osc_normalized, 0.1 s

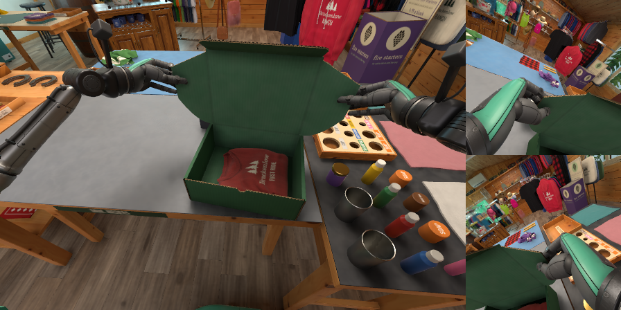R 573 -213 257, 49 76 -43, 85 -53 2, 0, tips 15 39 124, 20 50 126, 4 51 124, -14 51 123, -28 49 109. L 630 197 260, 30 -85 -42, -95 -32 -3, 0, tips 16 -39 124, 27 -50 124, 5 -51 126, -12 -52 122, -27 -49 109. Base. Head 6 40. Camera 134 8 503, 68 7 -73, 10 -100 -1

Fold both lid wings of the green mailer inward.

[-0.016, 0.013, 0.000, -0.001, 0.000, -0.079, 1.00, 0.000, 0.000, 0.000, 0.000, 0.000, 0.000, 0.000, 0.000, 0.000, 0.000, 0.000, 0.000, 0.000, 0.000, 0.000, -0.027, -0.011, -0.001, -0.001, -0.003, 0.083, 1.00, 0.000, 0.000, 0.000, 0.000, 0.000, 0.000, 0.000, 0.000, 0.000, 0.000, 0.000, 0.000, 0.000, 0.000, 0.000, 0.000, 0.000, 0.000, 0.000, 0.000]
